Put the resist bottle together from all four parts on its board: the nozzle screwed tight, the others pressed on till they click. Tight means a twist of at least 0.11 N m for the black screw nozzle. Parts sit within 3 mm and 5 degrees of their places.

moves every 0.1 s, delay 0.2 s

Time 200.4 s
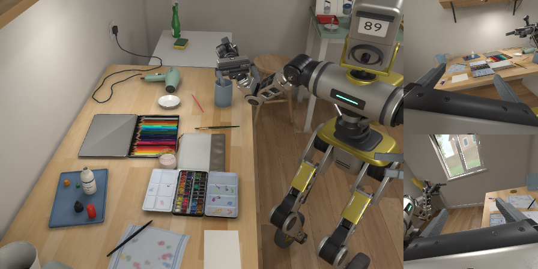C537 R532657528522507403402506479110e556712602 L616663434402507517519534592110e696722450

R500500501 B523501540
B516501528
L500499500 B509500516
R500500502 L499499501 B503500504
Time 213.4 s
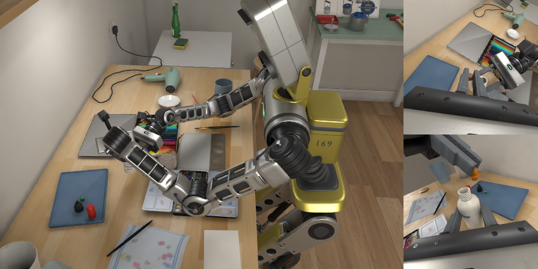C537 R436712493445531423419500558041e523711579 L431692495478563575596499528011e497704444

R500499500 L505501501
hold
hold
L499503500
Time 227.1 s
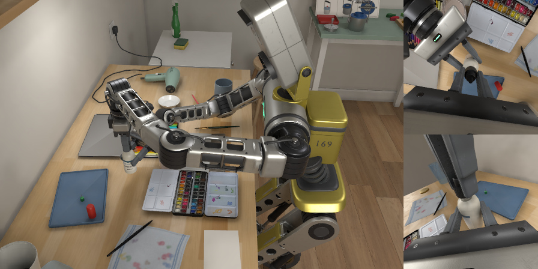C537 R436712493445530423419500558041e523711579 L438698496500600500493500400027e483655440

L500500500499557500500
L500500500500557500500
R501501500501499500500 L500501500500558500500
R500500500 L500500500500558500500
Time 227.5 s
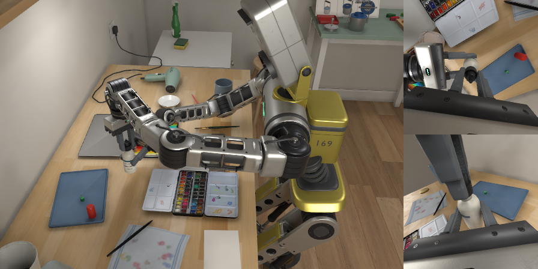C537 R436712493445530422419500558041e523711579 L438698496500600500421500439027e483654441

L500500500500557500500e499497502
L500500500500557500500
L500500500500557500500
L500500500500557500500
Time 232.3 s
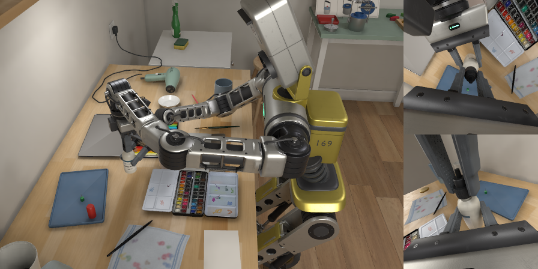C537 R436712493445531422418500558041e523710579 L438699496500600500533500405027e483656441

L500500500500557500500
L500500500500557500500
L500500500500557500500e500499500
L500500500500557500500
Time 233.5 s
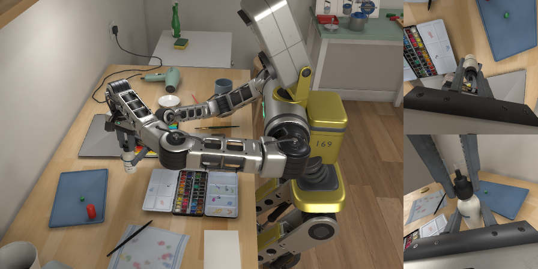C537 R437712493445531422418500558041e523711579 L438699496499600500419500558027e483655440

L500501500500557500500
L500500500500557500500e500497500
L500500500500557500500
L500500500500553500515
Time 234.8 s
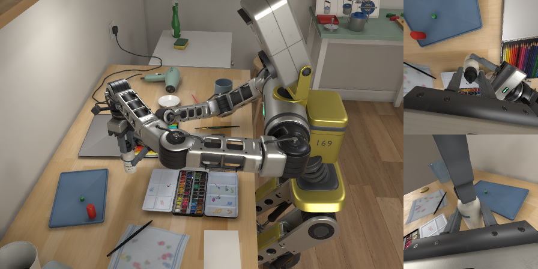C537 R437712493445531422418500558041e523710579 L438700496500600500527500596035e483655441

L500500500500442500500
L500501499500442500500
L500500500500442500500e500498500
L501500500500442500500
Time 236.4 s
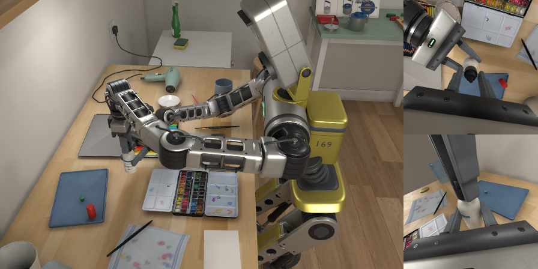C537 R437712493445531422418500558041e522711579 L438699496500600500500500400035e483655441

L500499500500442501500
L500500500500446501485
L500500500500465500500
hold
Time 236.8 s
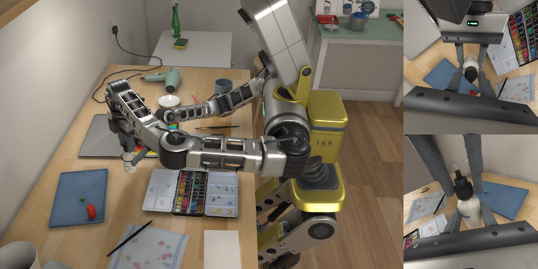C537 R437712493445531422418500558041e523710579 L438699496500600500575500434035e483656441

L500500500500498500500
L500500500500504500500
L500501500500524500500
L500501500500545500500e500497500
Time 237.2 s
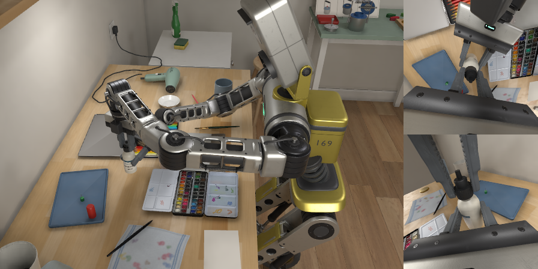C537 R436712493445531422418500558041e523710579 L438699496500600500587500451027e483656441

L500501500500556500500
L500500500500558500500
L500500500500558499500
L500501500500558499500e501498500
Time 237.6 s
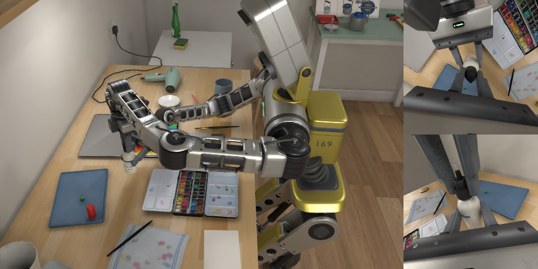C537 R437712493445531422418500558041e523711579 L438700496500600500539500408027e483655440

L500501500500558500500
L500500500499557500500
L500501500499557500500
L500501500499558500500
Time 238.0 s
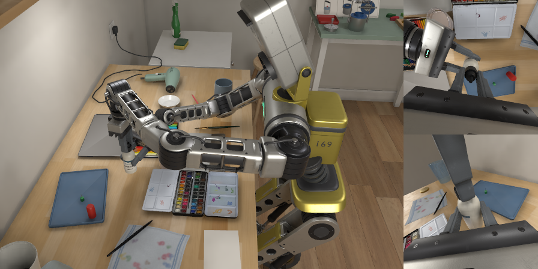C537 R437712493445531422418500558041e523711579 L438699496500600501457501410027e483655440

L500501500500558500500e500499500
L500501500500558500500
L500501500500558500500
R500500500500500500500 L500501500499558500500e501498500
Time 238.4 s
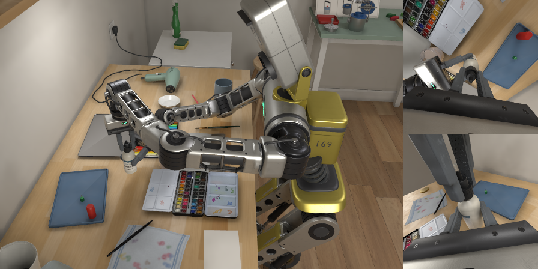C537 R437712493445531422418500558041e523711579 L438700496500600501404500472027e483656441

R500499500 L500500500500558500500
L500500500500558500500
L500501500500558500500
L500501500500558500500e499498501
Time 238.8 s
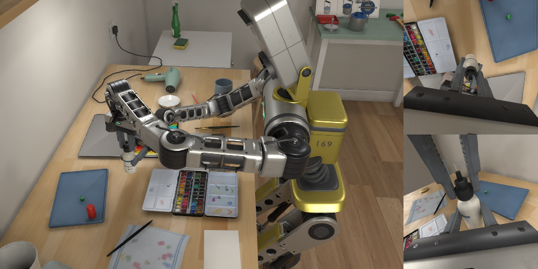C537 R437712493445531422418500558041e523711579 L439700496500600500416500554027e483655441

L500501500500558500500
L500501499500558500500
L500501499500558500500
L500501500500554500515
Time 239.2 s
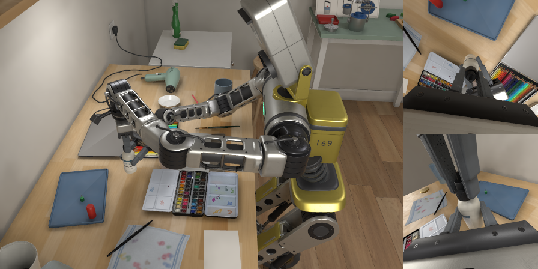C537 R436712493445531422418500558041e523710579 L438700496500600500485500599027e483655440

L500500500499534500508
L500501500499513500500
hold
L500500500
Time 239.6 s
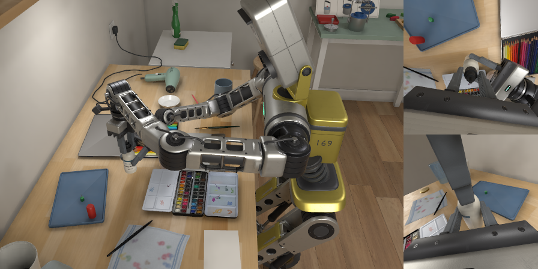C537 R436712493445531422418500558041e523710579 L438700496500600500546500589035e483656440

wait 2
L500500500500475500500e501496499
L500500500500451500500
L500499500500441500500
L500499500500441500500
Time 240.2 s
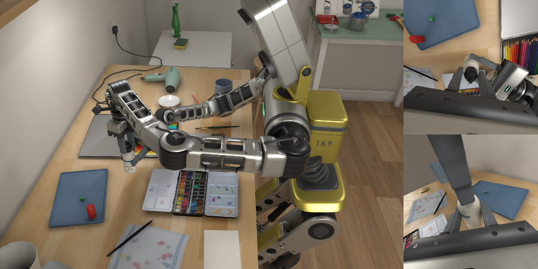C537 R437712493445531422418500558041e523711579 L438700496500600500534500594035e483655440

L500500500500441500500e500499500
L500500500500441500500
L500500500499441501500
L500501500499441500500
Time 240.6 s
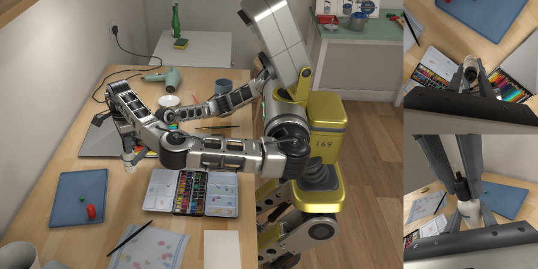C537 R436712493445531422418500558041e522711579 L438700496500600500451500587035e483655441

L501500500500441500500e499499501
L500500500500440500500
L500499500500440501500
L500500500500441500500e500501500
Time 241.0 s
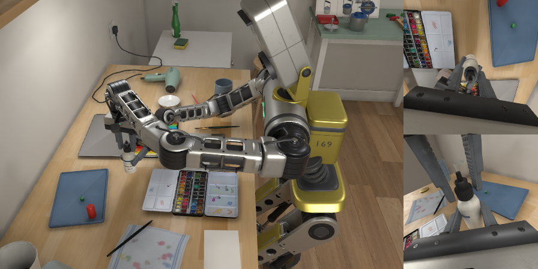C537 R436712493445531422418500558041e523711579 L438700496500600500402500518035e483656441

L500500500500441500500
L500500500500441500500e500498500
L500500500500441501500
L500499500500440501500
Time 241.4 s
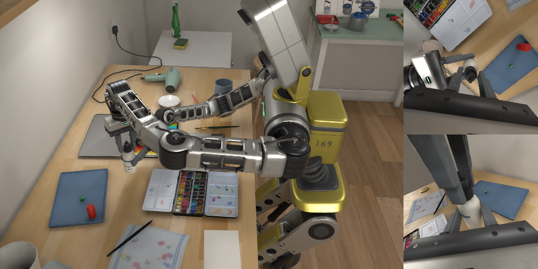C537 R437712493445531422418500558041e523711579 L438700496500600500423500436035e483656441

L501500500500440500500
L500500500500441500500e499499502
L500500500500441500500
L500500500500441500500
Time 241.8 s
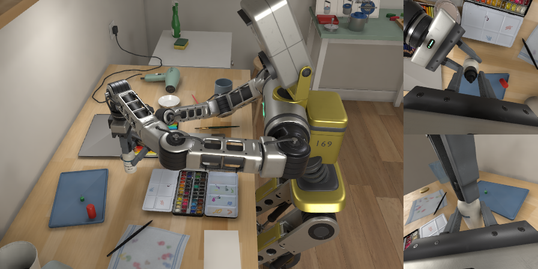C537 R437712493445531422418500558041e523711579 L439700496500600500500500400035e483656440

L500501500500441500500
L500500500500444500486e500500500
L500500500500465500500
L500500500500487500500
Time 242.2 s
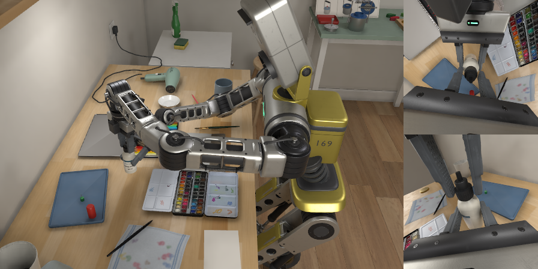C537 R436712493445531422418500558041e523711579 L438700496500600500576500435035e483656441

hold
L500500500500504501500
L500500500500523500493
L500500499500544500504
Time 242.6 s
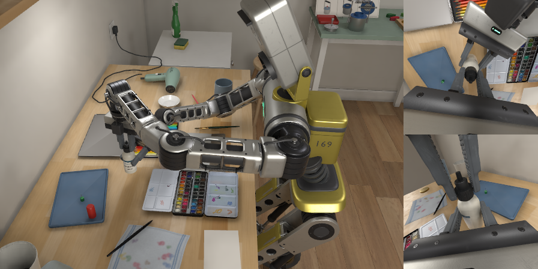C537 R436712493445531422418500558041e522711579 L438700496500600500593500462027e483656441

L500501500500555500500e501497498
L500501500500557500500
L500500500500557500500
L500500500500557500500
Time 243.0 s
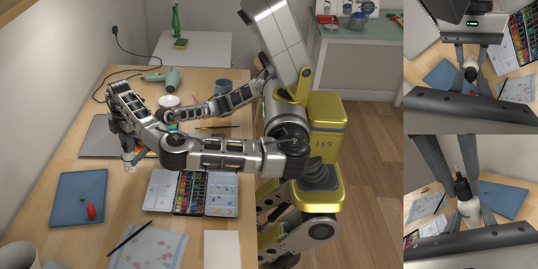C537 R436712493445531422418500558041e522711579 L439700496500600500560500420027e483656440

L500500500500557500500
L500501500499557500500e500496501
L500501500499557500500
L500500500500557500500
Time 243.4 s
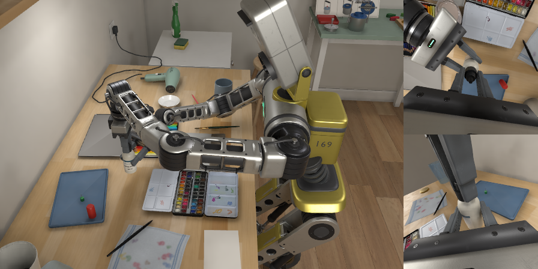C537 R436712493445531422418500558041e522711579 L438700496500600501481501402027e483656440

L500501500500558499500
L500500500500558500500
L500500500500557500500
L500500500500557500500e500497500
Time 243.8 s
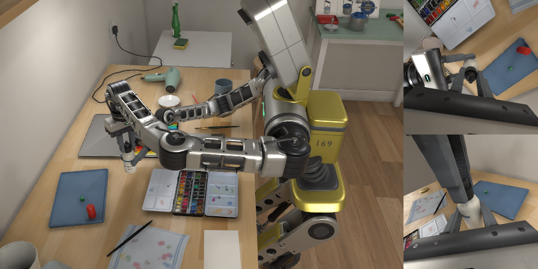C537 R436712493445531422418500558041e523711579 L438700496500600500414500449027e483656440

L500501500500557500500
L500501500500557500500
L500501500500557500500
L500500500499557500500
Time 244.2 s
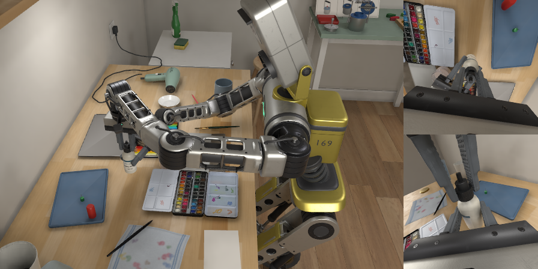C537 R436712493445531422418500558041e523710579 L438700496500600500405500530027e483655440

L500500500499557500500e500497502
L500501500500557500500
L500500500500558500500
R500499500501499500500 L501500500499556500500
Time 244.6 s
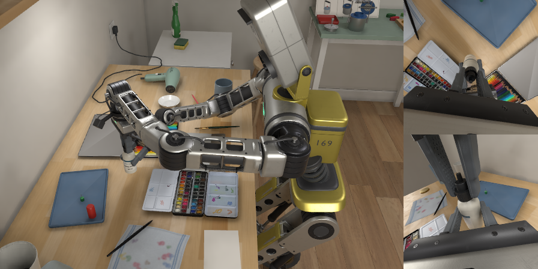C537 R436712493445530422419500558041e523711579 L438700496500600500458500591027e483656440

L501500500500543500500
R500500500 L500501500500528499500e501497500
L500501499500515499500
L500500500
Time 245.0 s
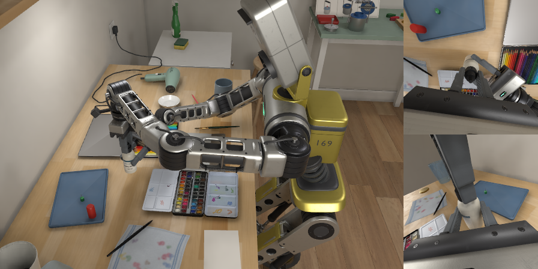C537 R436712493445531423419500558041e523710579 L438700497499600500531500595028e483656440

hold
hold
L500500500500501500515
L500500500500501500514
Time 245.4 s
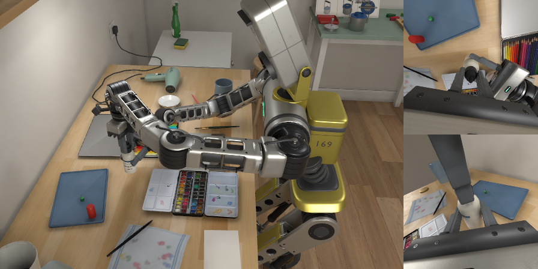C537 R436712493445531423419500558041e522711579 L438701496500600500543500590027e483655440

hold
hold
hold
hold
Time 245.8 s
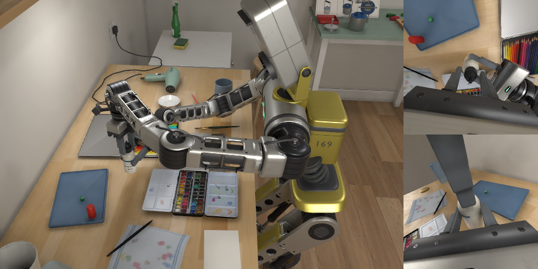C537 R436712493445531422418500557041e522711579 L438701496500600500544500590041e483655440

L500488500
L499474499500500501503
L493465494501499504500
L486469487502497506494
L477493480503496510500
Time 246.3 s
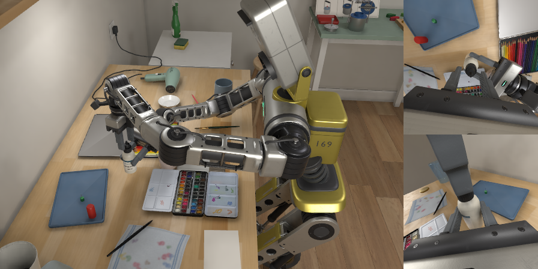C537 R436712493445531422418500557041e522711579 L438693496499600500544500590044e483653441

L471520475504496513491
L468535473505496513500
L469537473505496513500
L470537474505496514500
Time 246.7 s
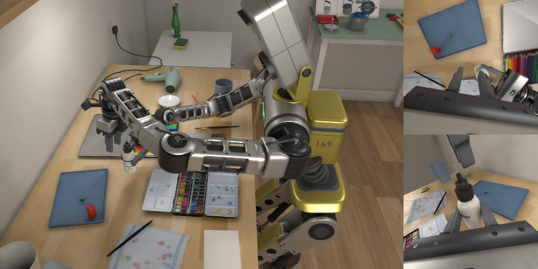C537 R436712493445531422418500558041e522711579 L428694487484599505538502592034e484652433

L470537474505495514495e505521474
L469537474505495513500e507519477
L471535477505497512500
L476531483504498509500
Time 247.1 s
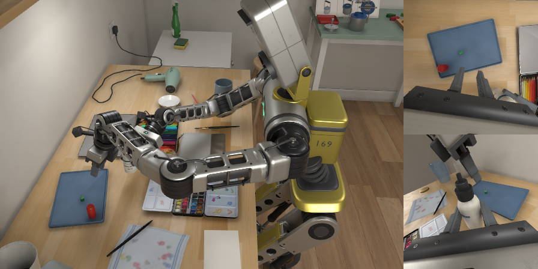C537 R436712493445531422418500558041e522711579 L414710476464593510532502595029e485662421

L483524491503498506500
L491513497
hold
hold
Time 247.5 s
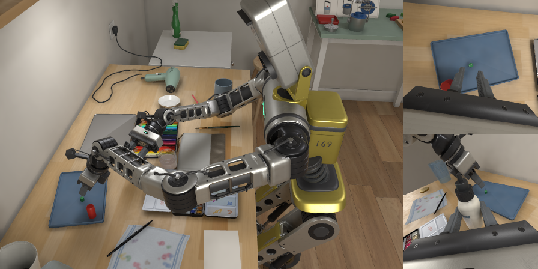C537 R436712493445531422418500558041e522711579 L405722470454588514529500596029e487669417

L500500500
L499501500500500500503
L497506501
L494513503500500500494
L491518504
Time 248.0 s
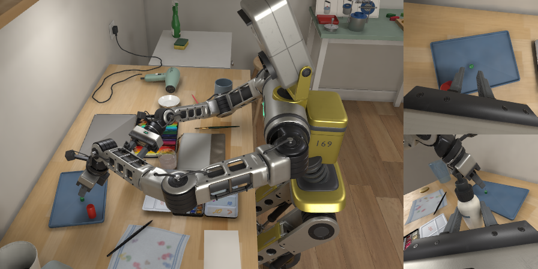C537 R436712493445531422418500557041e522711579 L405722470453587514528500596030e487670417

L490520504500500500495
L491518504
L493515503
L496508502
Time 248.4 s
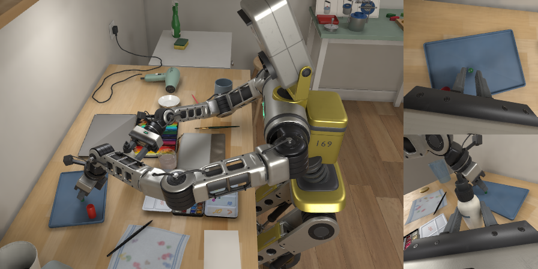C537 R436712493445531422418500558041e522711579 L401729471454587514528500596022e486673422

hold
hold
L500500500500500500485
hold
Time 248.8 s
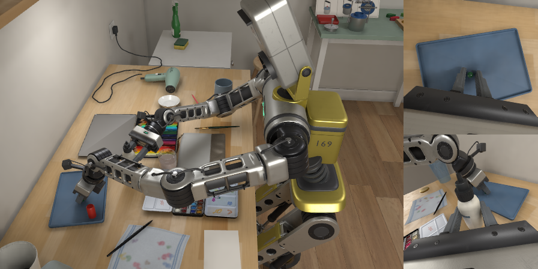C537 R436712493445531422418500557041e522711579 L400733472454587514528500596022e485675426

hold
hold
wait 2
L506489501
L513478502500501500500
